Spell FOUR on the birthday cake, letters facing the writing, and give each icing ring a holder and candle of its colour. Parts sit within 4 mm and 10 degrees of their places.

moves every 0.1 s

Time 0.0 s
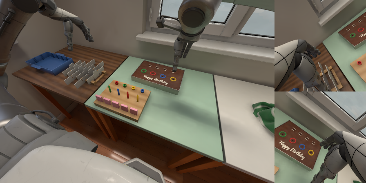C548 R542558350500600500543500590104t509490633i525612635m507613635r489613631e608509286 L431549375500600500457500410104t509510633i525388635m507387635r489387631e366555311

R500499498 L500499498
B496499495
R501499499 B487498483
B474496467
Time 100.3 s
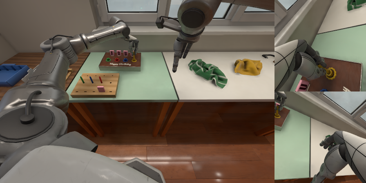C548 R542558350500600500543500590104t509490633i525612635m507613635r489613631e608509286 L492593437500600501427501432001t517459635i526443636m507442636r489455566e416549353

hold
L500500499t501496499i499502500m499502499
Lt500499500i500501500m500501500
Lt500501500i500500499m501500500
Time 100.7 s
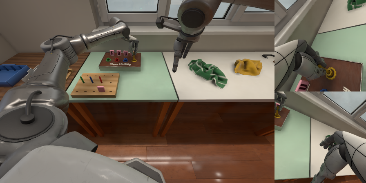C548 R542558350500600500543500590104t509490633i525612635m507613635r489613631e608509286 L492593437500600501427501432001t517459635i526442636m507442636r489455566e416549353

Li500499500m500499500
Lt500501500i500498500
Lm500498500
L501499498t500503500i500497500m500496500
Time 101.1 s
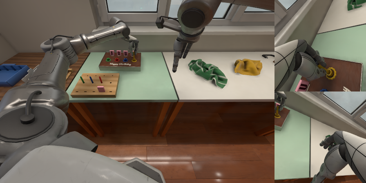C548 R542558350500600500543500590104t509490633i525612635m507613635r489613631e608509286 L492593437500600501427501432004t517461635i526441636m507441636r489455566e416549353

Lt499504499i500493499m500493499r500500502
Lt500502499m500495499r500501503
L500495498t500499500i500498500m500499500r500501504
L500485498t500502500i500498500m500498500
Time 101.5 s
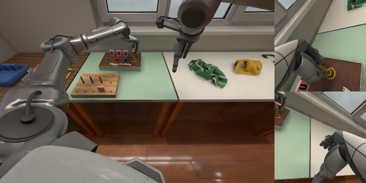C548 R542558350500600500543500590104t509490633i525612635m507613635r489613631e608509286 L492593437500600501427501432013t516464634i526435635m507435635r489456569e416549353

L499472497i499497500m500497500r500500502
L496461494
L490458488
L479463478500499500500t500501500e477481489
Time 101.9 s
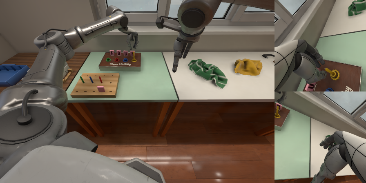C548 R542558349500600500543500590104t509490633i525612635m507613635r489613631e608509286 L489578435500600501427501432018t516466634i525432635m507432635r489456571e413543352

L470476469e465482482
L464492464
L462504462
L461511462499499500500
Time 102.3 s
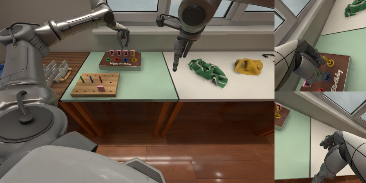C548 R542557350500600500543500590104t509490633i525612635m507613635r489613631e608508286 L475573421500600502427501431019t516466634i525432635m507432635r489456571e394536341

L462513462
L462512462
L461512461
L461512461499499501500
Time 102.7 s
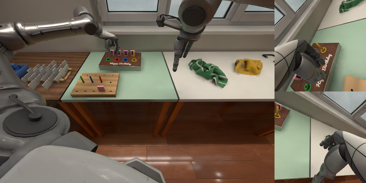C548 R542557350500600500543500590104t509490633i525612635m507613635r489613631e608508286 L458578405500600502428501430019t516466634i525432635m507432635r489456571e377529323

L462512461
L462512462
L462513462
L462513463499499500500
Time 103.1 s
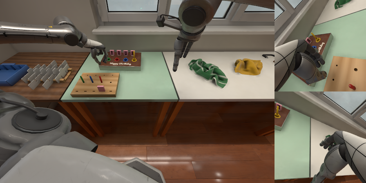C548 R542557350500600500543500590104t509490633i525612635m507613635r489613631e608508286 L441584388500600501429501430019t516467634i525432635m507432635r489456571e369515303

L465512465
L470511470
L476510476
L484509483499500500500
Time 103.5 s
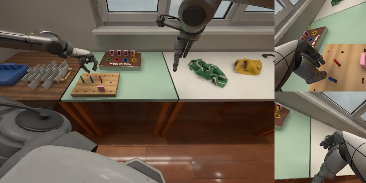C548 R542557350500600500543500590104t509490633i525612635m507613635r489613631e608508286 L427589376500600501430501429019t516467634i525432635m507432635r489456571e368504288

L491506489
L496502495
hold
hold
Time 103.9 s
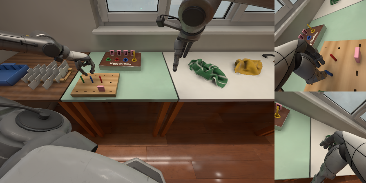C548 R542557350500600500543500590104t509490633i525612635m507613635r489613631e608508286 L425591373500600501430500429019t516467634i525432635m507432635r489456571e369502286

L500507499
L500514500499500500500t500499500i500501500m500502500
L500518500t501496500i500504500m500505500
L500518499i500504500m500505500
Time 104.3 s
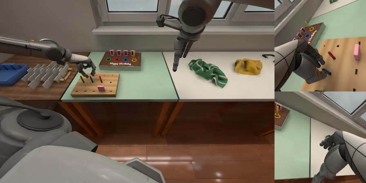C548 R542557350500600500543500590104t509490633i525612635m507613635r489613631e608508286 L425597373500600499429500429016t516465634i525433635m507434636r489456571e368504289

L501515498t501496500i500505500m500506500
L501510498t500497500i500505500m500506500
Lt500497501i500505500m500506500
Lt500497501i500505500m500506500
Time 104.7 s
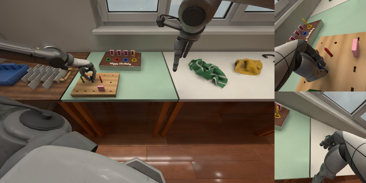C548 R542557350500600500543500590104t509490633i525612635m507613635r489613631e608508286 L425602373500600499430500429005t517461634i525440635m507441636r489456571e368505291

L500499499t500501500i500505500m500500499
Lt501496499i500501500m499502499
Lt501493498i500500499m499503498r500500498
Li500500499r500500497
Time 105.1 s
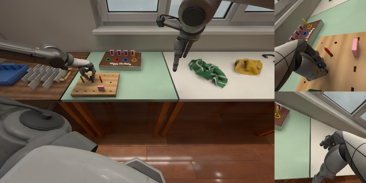C548 R542557350500600500543500590104t509490633i525612635m507613635r489613631e608508286 L425602373500600499430500429002t517460635i526442636m507442636r489456571e368505291

L501494499i499502499m500504499r500500497
L501484499t500496499r500500497
L503475502t500496499m500503499r500499498
L507468508
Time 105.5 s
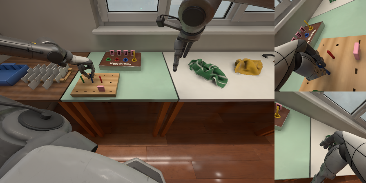C548 R542557350500600500543500590104t509490633i525612635m507613635r489613631e608508286 L425598373500600500430500429001t517460635i525441635m507443636r489456567e369504289

L515471518
L525481530
L530489539
L532493541
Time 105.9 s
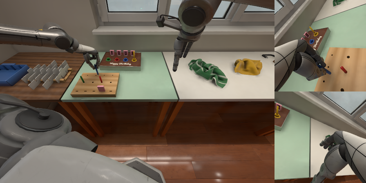C548 R542557350500600500543500590104t509490633i525612635m507613635r489613631e608508286 L434587386500600499429499429001t517460635i525442635m507443636r489455566e368512300

L533494540501501500500
L532495539e516536548
L532497539501501500500t500496499r500500499e521532546
L532498540t499496499e526529544
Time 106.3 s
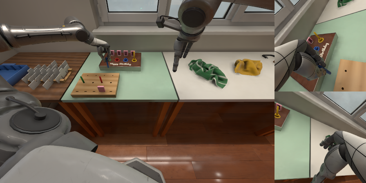C548 R542558350500600500543500590104t509490633i525612635m507613635r489613631e608509286 L449586404500600498428499430001t517460635i525442635m507443636r489455566e375528319

L532498540t499496499
L533497540502501501500t499495499i500502499
L532498539t499495498
L531499538502501500500t499495498
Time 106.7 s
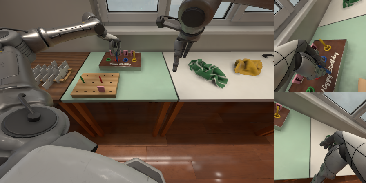C548 R542557350500600500543500590104t509490633i525612635m507613635r489613631e608508286 L462586422500600499428499431001t517460635i526442635m507443636r489455565e389539337

L528500535t499496499
L524501530501501500500t499496499
L517503522t499496499
L511505514t499495499
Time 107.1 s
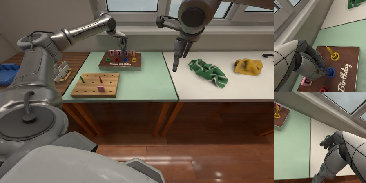C548 R542557350500600500543500590104t509490633i525612635m507613635r489613631e608508285 L473587436500600498427499432001t517460635i526442635m507443636r489455565e404544347

L506504507t499495499
L503501502t499496499
Lt499496499
Lt499496499
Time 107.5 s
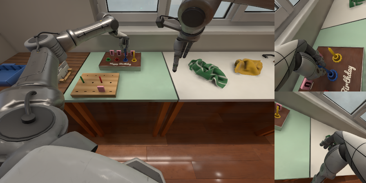C548 R542557350500600500543500590104t509490633i525612635m507613635r489613631e608508286 L474588438500600499427499432001t517460635i526442635m507443636r489455565e407545349

Lt499496499
L499500499501500500500t499495498
L497502498t499495498
L497503498t499496499
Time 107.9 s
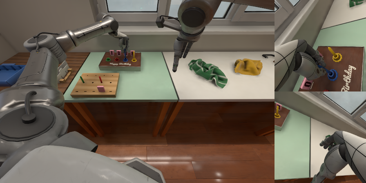C548 R542557350500600500543500590104t509490633i525612635m507613635r489613631e608508286 L474589438500600500427500432001t517460635i526442635m507443636r489455565e406546348

L498504498t499496499
L500505498t499496499
L501505498t499495499
L501504499t499495499
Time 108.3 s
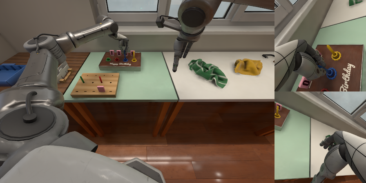C548 R542557350500600500543500590104t509490633i525612635m507613635r489613631e608508286 L473591438500600500427500432001t517460635i526442635m507443636r489455565e405547348

L501503499t499495499
L502502498t499496498
Lt499496498
Lt499496499
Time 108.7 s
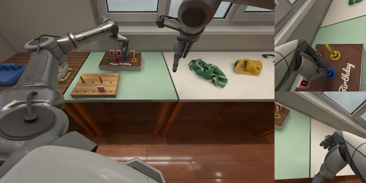C548 R542557350500600500543500590104t509490633i525612635m507613635r489613631e608508286 L474593438500600500427500432001t517460634i526442635m507443636r489455565e406547348

Lt499495499
Lt499495499
Lt499496499i500501500m500502499
L500499499t500499500m500501500
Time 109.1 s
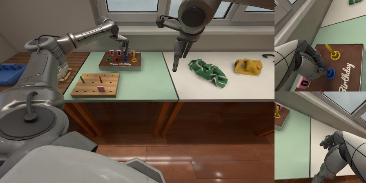C548 R542557350500600500543500590104t509490633i525612635m507613635r489613631e608508286 L474593438500600500427500432001t517460635i526441635m507443636r489455565e406547348

Lt500501500i500500499m500499500
Li500499500
Lt500501500m500499500
Lt500501500i500498500m500499500
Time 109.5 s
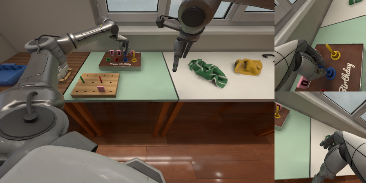C548 R542557350500600500543500590104t509490633i525612635m507613635r489613631e608508286 L474593438500600500427500432004t517461635i526440635m507442636r489455565e406547348

L500499498t500503500i500497500m500497500
Lt499504500i500495500m500495500
Lt500502500i500497500m500495500r500500501
Lr500501503
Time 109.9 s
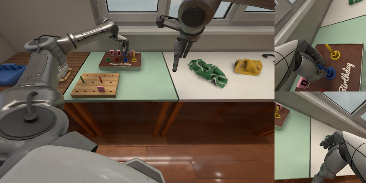C548 R542557350500600500543500590104t509490633i525612635m507613635r489613631e608508286 L474593438500600500427500432012t516464635i526436635m507437636r489455566e406548348

L501497499r500501504
L501489499t500502499i500496500m500496499r500501504
L501478497e503490501
L499467494m500497500e499484498
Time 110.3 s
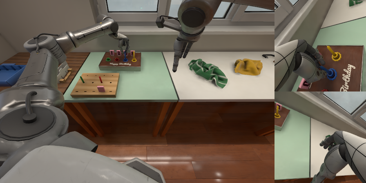C548 R542558350500600500543500590104t509490633i525612635m507613635r489613631e608508285 L474589438500600500427500432016t516465634i526433635m507433635r489457570e406546348

L495463488500499500500t500501500r500500501
L489467476
L482477466500499500500
L478492459
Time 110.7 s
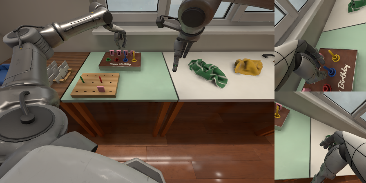C548 R542558350500600500543500590104t509490633i525612635m507613635r489613631e608508286 L469576429500600501428500431018t516467634i526432635m507432636r489457571e396538342

L477504455
L477509454499499500500
L478510455
L477510455
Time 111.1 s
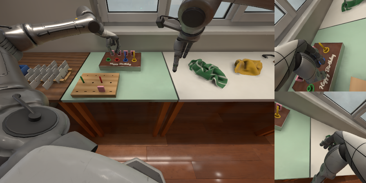C548 R542558350500600500543500590104t509490633i525612635m507613635r489613631e608509286 L460578412500600501429501430018t516467634i526432635m507432636r489457571e380532327

L477510454
L477510454499499499500
L477511455
L478511457
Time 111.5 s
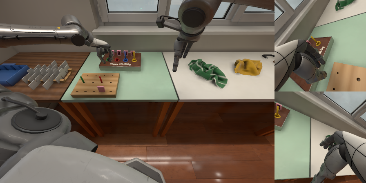C548 R542557350500600500543500590104t509490633i525612635m507613635r489613631e608509286 L449583391500600502429501429018t516467634i526432635m507432636r489457571e370520309

L480512459499499500500
L483512465
L486512473e497487480
L491512482
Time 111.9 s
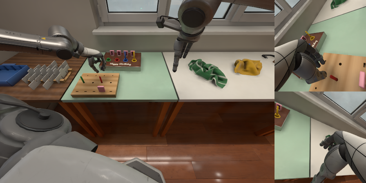C548 R542558350500600500543500590104t509490633i525612635m507613635r489613631e608509286 L441589376500600501430501429018t516467634i526432635m507432636r489457571e368509295

L495509490
L498505495
L500501497
hold
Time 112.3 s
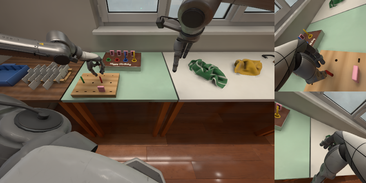C548 R542558350500600500543500590104t509490633i525612635m507613635r489613631e608509286 L440592373500600501430501429018t516467634i526432635m507432636r489457571e368508293

hold
L501506499
L501514498t500499500i500501500m500502500
L501518498499500501500t501495500i500504500m500505500
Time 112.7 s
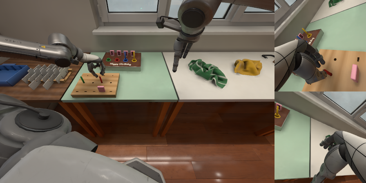C548 R542558350500600500543500590104t509490633i525612635m507613635r489613631e608509286 L440595373500600500430501429018t516466634i526432635m507432636r489457571e368509295

L501518499m500506499
L500515499t501496500i500504500m500506499
L500510498t501496500i500504500m500505500
Li500504500m500504500
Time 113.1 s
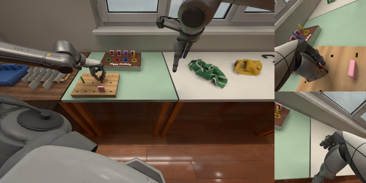C548 R542558350500600500543500590104t509490633i525612635m507613635r489613631e608509286 L440602373499600499430499429006t517461634i526437635m507440635r489457571e368512298

L501500498t501496500i500504500m500504500
L501499499t500501500i500504500m499500500
Li499505500m500499500
Lt500498500i499500500m500501500
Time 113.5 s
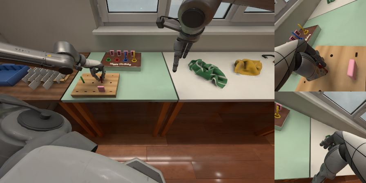C548 R542558350500600500543500590104t509490633i525612635m507613635r489613631e608509286 L440602373500600500430499429003t517461634i526442636m506441635r489457571e368512298

Lt501494498i499500499m500503499r500500498
L500494499r500500497
L500485499t500495499i500502499r500500497
L501476502r500499497
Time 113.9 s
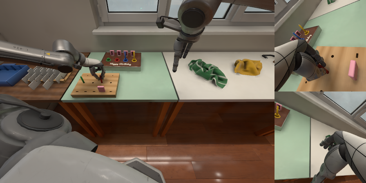C548 R542558350500600500543500590104t509490633i525612635m507613635r489613631e608509286 L440600373500600500430500429002t517459634i526441635m507442635r490457568e368511297

L503469508t500496499
L506470520t500496499
L510480535500501500500
L513489545
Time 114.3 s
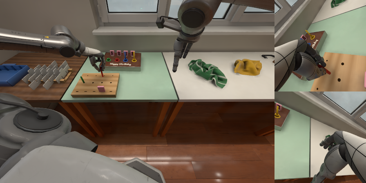C548 R542558350500600500543500590104t509490633i525612635m507613635r489613631e608509286 L442589383500600500429500429001t517459634i526441635m507442635r489456567e368514301

L513493548
L513494548501501500500
L513495548
L513496548501501500500
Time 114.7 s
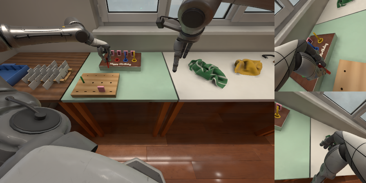C548 R542558350500600500543500590104t509490633i525612635m507613635r489613631e608509286 L448586404500600499428500430001t517459634i526441635m507442635r489456567e374528319

L513498548
L513498548502501500500t499496499r500500499e531523538
L512499546t499496499m500503499
L510499541502500501500t499496499
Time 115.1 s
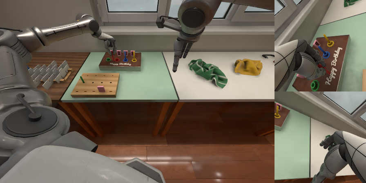C548 R542558350500600500543500590104t509490633i525612635m507613635r489613631e608508286 L453586425501600499427500432001t517459635i526441635m507442635r489456566e387538335

L509501535502500501500t499496499
L507503526t499496499m500502499
L504505517501500501500t499496499
L501505509t499496499
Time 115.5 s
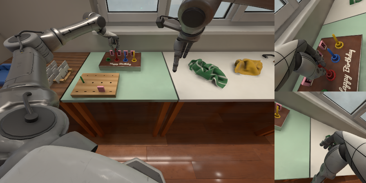C548 R542558350500600500543500590104t509490633i525612635m507613635r489613631e608508285 L456587437501600499426500432001t517459635i526441635m507442635r489456566e397543343

Lt499496499
L500499499t499496499
Lt499496499
L501499499501500500500t499496499
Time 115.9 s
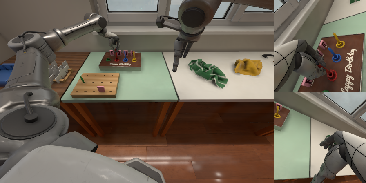C548 R542557350500600500543500590104t509490633i525612635m507613635r489613631e608508286 L457588438500600500426500432001t517459635i526441635m507442635r489456566e398543344

L500499499t499496499i499501500
Lt499496499
Lt499496499
Lt499496498i500502499
